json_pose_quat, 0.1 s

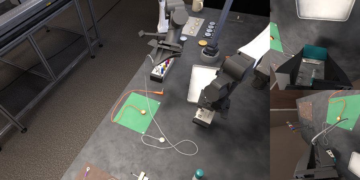R 468 -71 264, 77 23 -60, -52 -33 -79, 12. L 412 170 105, 18 -15 -97, -22 96 -18, 65. Camera 943 268 792, -46 -46 -76, -63 77 -8
{"right": {"position": [0.468, -0.071, 0.264], "rotation": [0.337, -0.759, 0.472, -0.297], "gripper": 0.012}, "left": {"position": [0.412, 0.170, 0.105], "rotation": [0.082, -0.119, 0.986, -0.083], "gripper": 0.065}}

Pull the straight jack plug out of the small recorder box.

{"right": {"position": [0.468, -0.087, 0.247], "rotation": [0.326, -0.765, 0.497, -0.248], "gripper": 0.002}, "left": {"position": [0.419, 0.154, 0.088], "rotation": [0.123, -0.147, 0.980, -0.044], "gripper": 0.055}}
